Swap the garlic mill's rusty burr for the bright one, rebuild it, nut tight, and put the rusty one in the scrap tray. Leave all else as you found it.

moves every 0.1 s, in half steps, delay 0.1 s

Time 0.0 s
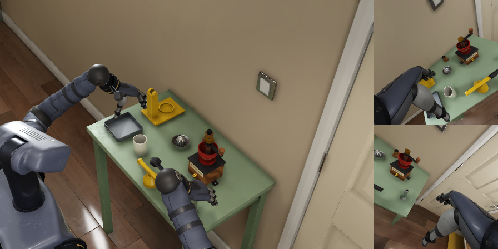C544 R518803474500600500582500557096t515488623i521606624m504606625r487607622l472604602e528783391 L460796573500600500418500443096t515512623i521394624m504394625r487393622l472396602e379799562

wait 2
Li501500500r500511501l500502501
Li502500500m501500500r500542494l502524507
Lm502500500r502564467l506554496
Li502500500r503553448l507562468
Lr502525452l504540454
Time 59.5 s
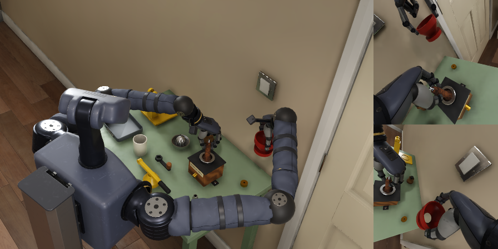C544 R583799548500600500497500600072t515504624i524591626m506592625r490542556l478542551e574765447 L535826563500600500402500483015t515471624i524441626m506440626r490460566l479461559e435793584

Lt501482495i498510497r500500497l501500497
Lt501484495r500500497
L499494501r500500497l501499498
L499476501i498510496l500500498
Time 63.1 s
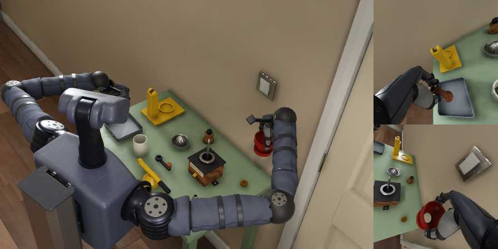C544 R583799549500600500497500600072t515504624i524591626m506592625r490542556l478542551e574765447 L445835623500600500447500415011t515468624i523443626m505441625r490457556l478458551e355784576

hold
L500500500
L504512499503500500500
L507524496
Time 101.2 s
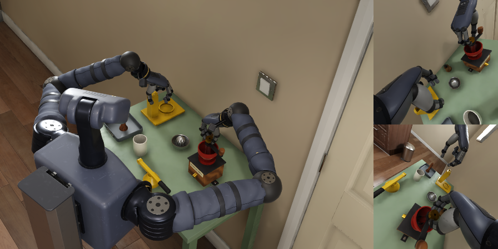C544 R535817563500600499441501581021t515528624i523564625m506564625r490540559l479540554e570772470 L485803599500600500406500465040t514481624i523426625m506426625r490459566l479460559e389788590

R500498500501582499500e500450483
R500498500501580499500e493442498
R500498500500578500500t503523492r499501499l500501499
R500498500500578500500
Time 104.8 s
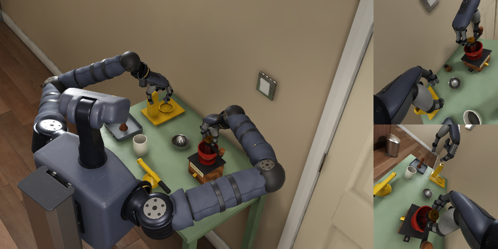C544 R535817563500600500445500583034t515522624i524571626m506572625r490540566l479539559e569757468 L485803599500600500406500465040t514481624i523426625m506426625r490459566l479460559e389788590

R501502501500402500500e480546563
R501500501500392500500
R499500501500388500500e448520596
R497502500500386500500
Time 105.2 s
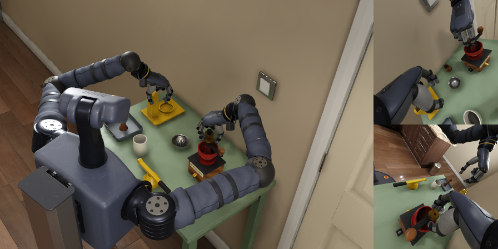C544 R535817563500600500403500524034t515522624i524571626m506572625r490540566l479539559e565768480 L485803599500600500406500465040t514481624i523426625m506426625r490459566l479460559e389788590

R499500501500386497500
R500500500500402497500t500505500i500494500m501495500e424494589
R500498500499430499500
R501496499497460497500t500505500i500494500m500495500
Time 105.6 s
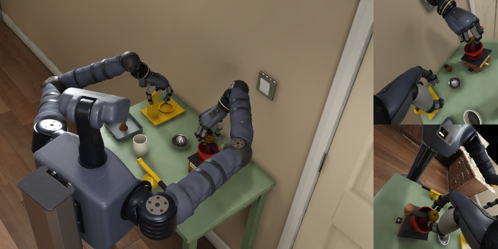C544 R534817563499600501413499451030t515524625i524569626m506569625r490540566l479539559e550769500 L485804599500600500406500465040t514481624i523426625m506426625r490459566l479460559e389788590

R501500499499482496500t500505500i500496500m500495500
R501500499500496497500t500505499i500497499m500498499
Rt501512497i499494498m500496498r500500497l500500498
Rt501517495i499492497m499494497
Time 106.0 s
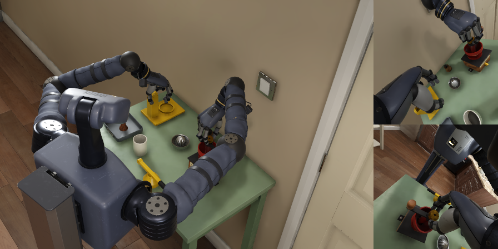C544 R535817563500600500419500441023t515526625i524564626m506566625r490540566l479539559e546769504 L485803599500600500406500465040t514481624i523426625m506426625r490459566l479460559e389788590

R500500500500520500500t501518494m499493497r500500497l501500497
R500500500500564500500t501519494i499490497m500491497r500500497l501501497
R500500500500598500500m500491497r500500497e576500417
R500498500500612500500i498490497r500500497l500500498
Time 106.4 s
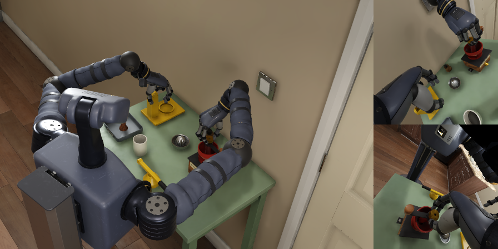C544 R535817563500600500405500468021t515528624i524564625m506565624r490540562l479540556e551769500 L485803599500600500406500465040t514481624i523426625m506426625r490459566l479460559e389788590

R500498500500614500500t502520494i498489497m499490497r500500497l500500498e571486397
R500500500501614499500t503523493i497488497m499489496l500500498
R500500500503608500500t503525491i497488496m499488495r500501497l500501498
R500500500503600500500l500501498e526454429
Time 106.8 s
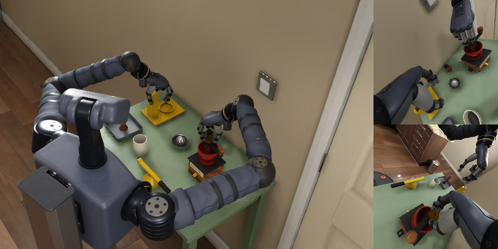C544 R534817563501600499413501549020t515528624i524563625m506565625r490540559l479540553e565767479 L485803599500600500406500465040t514481624i523426625m506426625r490459566l479460559e389788590

R501500501501592501500t503523492i498489496m500490496e508428448
R501500501501582501500
R501498501500572500500t503522493r499501499l500501499
R501498501500568500500
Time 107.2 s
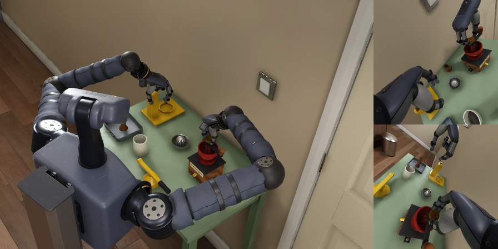C544 R534817563500600500465500594020t515529624i523563625m506565625r490541557l478541551e567751467 L484803599500600500406500465040t514481624i523426625m506426625r490459566l479460559e389788590

R503500500500566500500
R501500499500564500500t502521494i499489497m500491497r500502499e474452513
R501500499500564500500e488488517
R501500499500570500500t502520494e499518523
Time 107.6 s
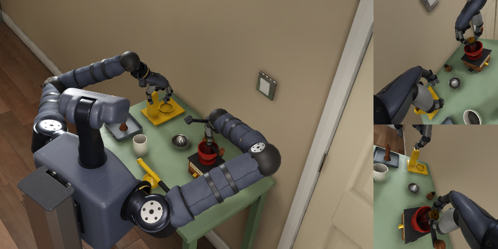C544 R534817563500600500506500600020t515529624i524564625m506565625r490542556l478542551e563741469 L484803599500600500406500465040t514481624i523426625m506426625r490459566l479460559e389788590

R501500499500586500500t502519494i498490497e495526541
R500500500500602500500t502517495m499491497
R500500500500612500500t501515495i498491497m499492497
R500500500499614499500t501514495i498492497e441488586
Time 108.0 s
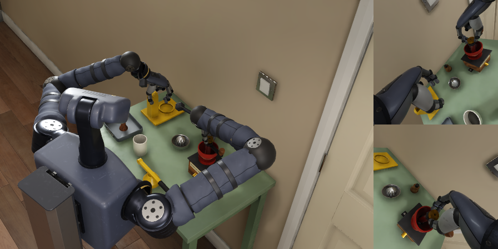C544 R534817563499600500567500575021t516529624i524564626m506565625r490543556l478542551e561744477 L485803599500600500406500465040t514481624i523426625m506426625r490459566l479460559e389788590

R501500499499614499500t501514496m500493498
R501500499499612499500t501516495m500493497e437508579
R501500499500612500500t502522493i498489497m500490496e439514572
R500500497500612500500t502525492i498488497m500489496e440516565
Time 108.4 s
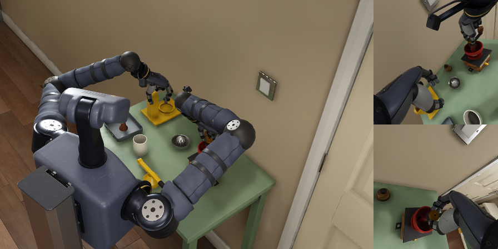C544 R535817563500600500600500500021t515528624i524563625m506565625r490543556l478542551e549744494 L485804599500600500406500465040t514481624i523426625m506426625r490459566l479460559e389788590

R500500497500612500500t502526491i498487496
R500500497500606500500t502520494i498490497m499491497
R500500497499580501500t501506499i499497499m499497499
R500500497499542501500t500499500i500501500m500501500
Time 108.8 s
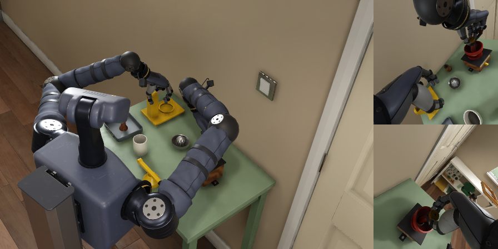C544 R535817563500600500570500429020t515528624i524563625m506565625r490543556l478542551e538750506 L485804599500600500406500465040t514481624i523426625m506426625r490459566l479460559e389788590

R499500499500478500500t500498500i500502500m500502500e502486493
R499500499501420499500t500497500i500503500m500503500
R500498497501392499500t500496500i500504500m500504500
R501498499500386500500t499496500i500506500m500504500r500498504l500498504e544458445
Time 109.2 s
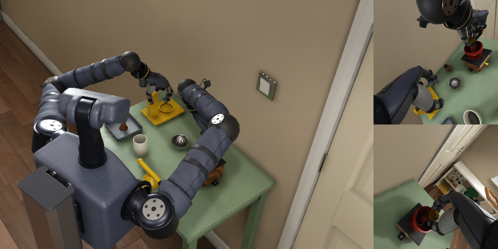C544 R534817563500600500587500450027t516525625i524566626m506567625r490543556l478542551e538749505 L485803599500600500406500465040t514481624i523426625m506426625r490459566l479460559e389788590

R503500500500386500500t499498500i500506500m500503500l500499503
R500500500500388500500i500503500m500502500r500498507l501498506
R500498500501390501500r500500504e560486424
R500498500501388501500r500500503l500500503
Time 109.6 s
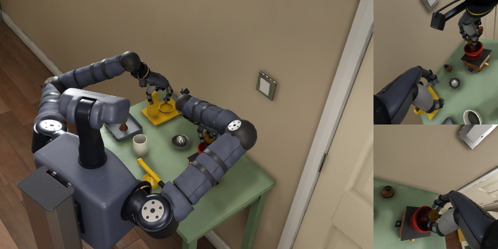C544 R534817563500600500595500531034t515522625i524572626m506571625r490541561l478540555e549743493 L485803599500600500406500465040t514481624i523426625m506426625r490459566l479460559e389788590

R500498500500388500500r500500502l500500502e560510415
R500500497500392500500r500500502l500500502
R503500500501404501500r500500502e540518432
R501500501501416501500r500500502e525508448
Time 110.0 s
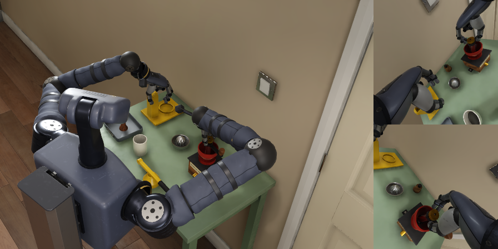C544 R534817563501600499535501594034t515522625i524572626m506571625r490541564l478539559e563745472 L485803599500600500406500465040t514481624i523426625m506426625r490459566l479460559e389788590

R501498501501422501500
R501498501500428503500r500499501
R503500503500432503500
R503500503501432501500e524578494
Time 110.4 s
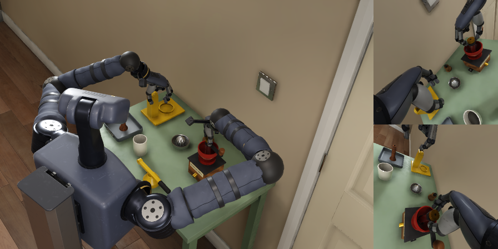C544 R534817563500600499487501599034t515522625i524572626m506571625r490540566l478539559e566748468 L485803599500600500406500465040t514481624i523426625m506426625r490459566l479460559e389788590

R503500500501426501500e523606503
R501502499500420500500e509608521
R501502499500416500500e495592538
R500502500500406500500
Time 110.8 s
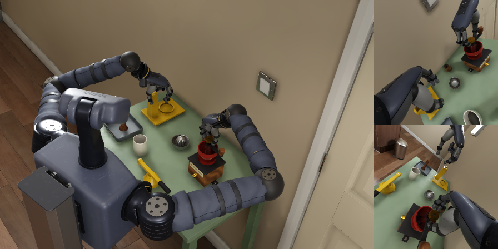C544 R535817563500600500437500577034t515522625i524572626m506571625r490540566l478539559e570767469 L485803599500600500406500465040t514481624i523426625m506426625r490459566l479460559e389788590

R500500500500396500500t500505500i500495500m500496500
R499500501500390500500t500506500i500494500m500495500
R499500501500388500500i500494500
R499500501500388497500t500505500i500495500m500495500e425484604 Le500502500
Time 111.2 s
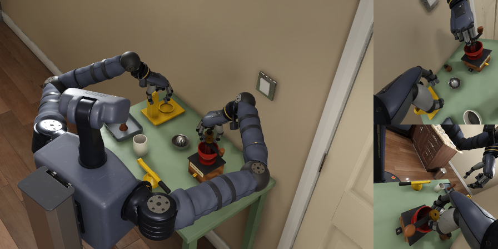C544 R535817563499600500401499512026t515526625i524567626m506568625r490540566l478539559e563776484 L485803599500600500406500465040t514481624i523426625m506426625r490459566l479460559e389788590

R499498501500392497500t500505499i499497499m500498499
R499496501500418497500t500515496i499493498m500495498r500501498l501500499
R499498501497456497500t501524492i498489496m500491496r500500497l501500497
R500498500499520496500t501526490i498489496m500491496
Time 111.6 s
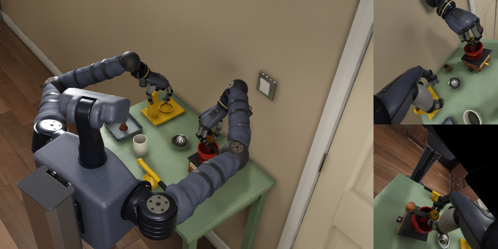C544 R535817563498600500415499448023t517527625i524565625m506565625r490540565l479539559e549774502 L485804599500600500406500465040t514481624i523426625m506426625r490459566l479460559e389788590

R500498500499578496500t501527490i498487496m500490496r500500497e560504438
R499498499500608497500r500500497l500500498
R499496499501614499500m499489496l500500498
R499496501501614499500r500500497l500501498e565502397
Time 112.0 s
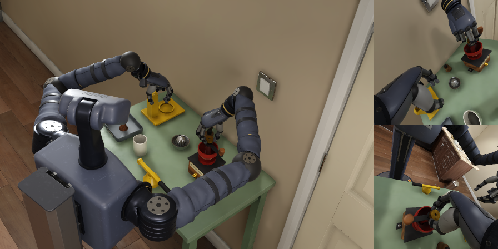C544 R535817563500600499400500501021t515529624i524564625m507565624r490540561l479540555e558775492 L485803599500600500406500465040t514481624i523426625m506426625r490459566l479460559e389789590

R500498503500612500500
R500496503503604500500t503524491i498489496r500501497l500501498e537476420
R500498503503594500500e526456434
R503498503503588500500t502523492m500490496r500501498l500501498
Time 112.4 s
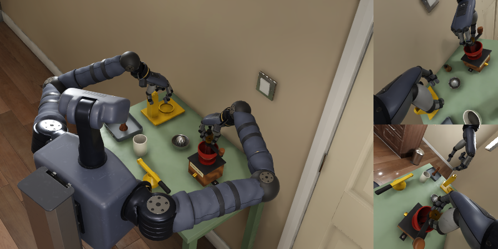C544 R534817563500600499430501572020t515529624i524564625m506565625r490541558l479541553e569774473 L485803599500600500406500465040t514481624i523426625m506426625r490459566l479460559e389788590

R503496503501582501500
R503496503500580500500t502524492i498489497r499501499e499452487
R503498503500580500500e491444503
R501498501500578500500
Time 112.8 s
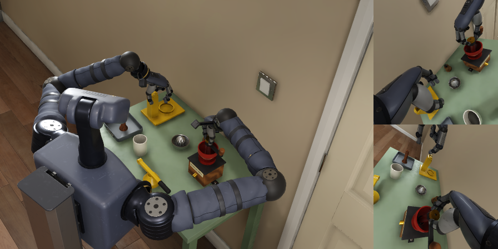C544 R534817563500600500483500599021t515529624i524564625m506565625r490542557l478542552e571764466 L485803599500600500406500465040t514481624i523426625m506426625r490459566l479460559e389788590

R503498500500578500500r500501499l500500499
R503498500499588499500e478472546
R503498500499600499500t502522493i499490497m500490497r500501499
R503498500499608499500e458478578
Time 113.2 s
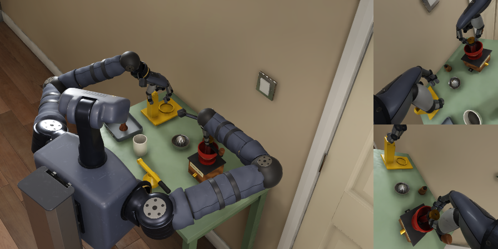C544 R534817563500600500544500590021t515529624i524564625m506565625r490542556l478542551e568757471 L485803599500600500406500465040t514481624i523426625m506426625r490459566l479460559e389788590

R504498499500612500500t502521493
R504498499500612500500i498491497e443488585
R503498497499612499500t502520494m499492497
R503498497499614499500t502519494i498493497e439508578
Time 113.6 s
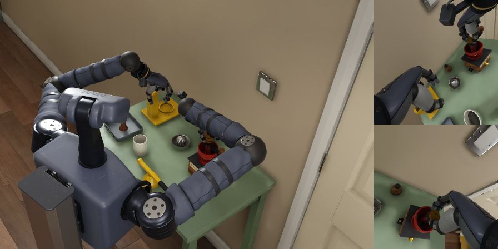C544 R534817564500600501596500529021t515528624i524563625m507565625r490543556l478542551e558754488 L485804599500600500406500465040t514481624i523426625m506426625r490459566l479460559e389788590

R502498496497614500500t502518495i498493498e435496568
R502500496497612500500t502516495i499494498m500494497e426476559
R500498494499612499500t502520494i499492498m500493497e426478553
R499496496500592500500t501510498i499496499m500497499e445490538
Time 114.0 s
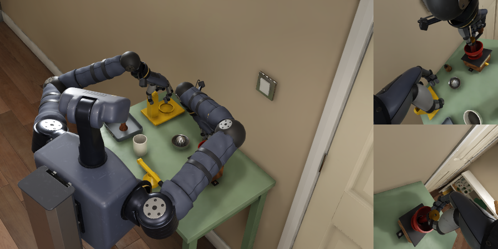C544 R535817564500600500580499440021t516528625i524563625m507565625r490543556l478542551e539752506 L485804599500600500406500465040t514481624i523426625m506426625r490459566l479460559e389788590

R500498497501562501500t499500500i499500500m499500500
R500498497501534501500t500498500i499501500m500501500
R499498496t500497500i500503500m500502500
R497500497500502500500t500497500i500504500m500504500
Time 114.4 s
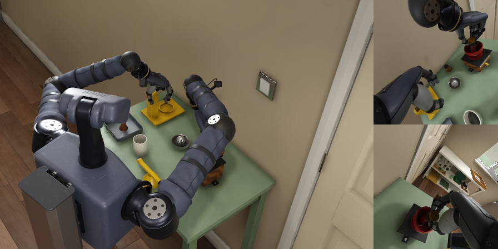C544 R535817563500600500558500418025t515525625i524565625m506566625r490543556l478542551e536753509 L485803599500600500406500465040t514481624i523426625m506426625r490459566l479460559e389788590

Rt500496499i500506500m500505500r500499502l500499502
Rr500499504l500499503
Rt500499499r500497505l501497504
R501500499500470500500r500499506l501499505
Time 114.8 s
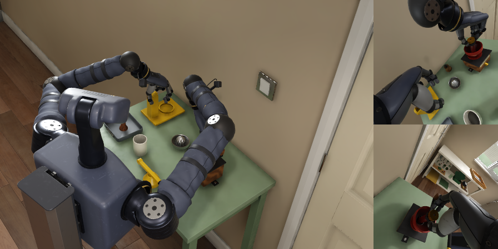C544 R534817563500600500558500418035t515521624i524571625m506571625r490541559l478540554e536753509 L485803599500600500406500465040t514481624i523426625m506426625r490459566l479460559e389788590

R500500500500426500500t500501500e519466474
R500498500500398500500r500500504l500500503
R501498499500390500500e541458450
R501498499500388500500r500500502l500500502
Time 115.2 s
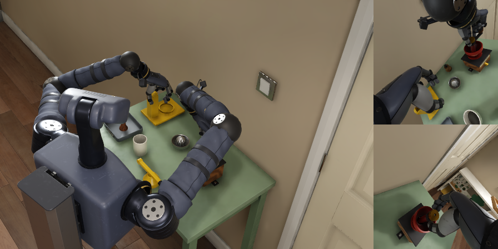C544 R534817563500600500592500462034t515522624i524571625m506571625r490540564l478539558e540747504 L484803599500600500406500465040t514481624i523426625m506426625r490459566l479460559e389789590

R501498499500388500500e553470433
R500500500500388500500r500500501
R499500499500388500500l501500501e561494420
R499500499501388501500
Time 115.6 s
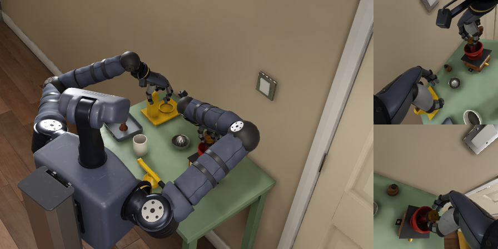C544 R535817563500600499590500543034t515522624i524571625m506571625r490540566l478539559e551741490 L485803599500600500406500465040t514481624i523426625m506426625r490459566l479460559e389788590

R501500499500390503500e557516415
R501500499500400503500
R503498500501414501500e528510446
R501500501501422501500
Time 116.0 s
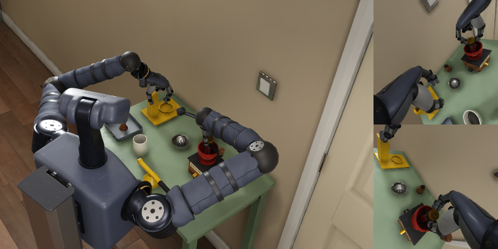C544 R534817563500600499534501594034t515522624i524571625m506571625r490540566l479539560e563744474 L485803599500600500406500465040t514481624i523426625m506426625r490459566l479460559e389788590

R501500501501428501500
R501500501501432501500
R504500502501432501500e523562489
R501500501500430500500e523590501
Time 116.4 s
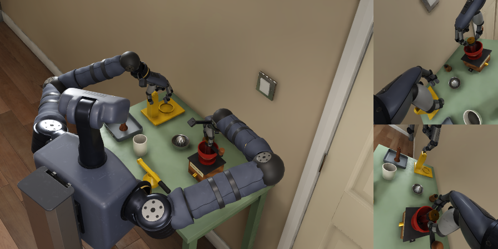C544 R534817563500600500481500598034t515522624i524571625m506571625r490540566l479539560e567749467 L485803599500600500406500465040t514481624i523426625m506426625r490459566l479460559e389788590

R503502500500424500500e515606516
R501502499500418500500e504606527
R501502499500410500500
R500502500500400500500
